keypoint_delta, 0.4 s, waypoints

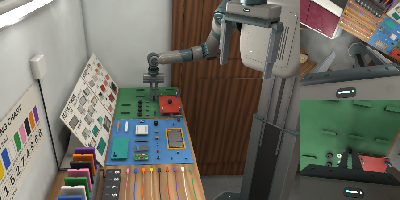R 11 825 1620, 0 100 0, 100 0 2, 15. L 253 281 736, 0 100 0, -62 0 79, 128. Base. Camera 843, -1 46 89, 100 2 0

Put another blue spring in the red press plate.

R501489501513500500484500500 L500500500500500500500500500 B500500500
